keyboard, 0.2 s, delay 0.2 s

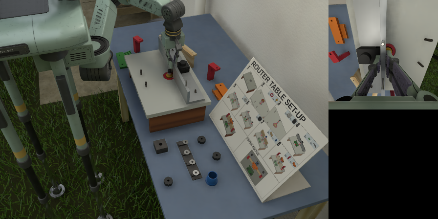R 41 834 1116, 2 100 3, -96 2 -29, 11. Base. Camera 1030, 0 71 70, 100 -1 0

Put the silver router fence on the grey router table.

> f2 x11
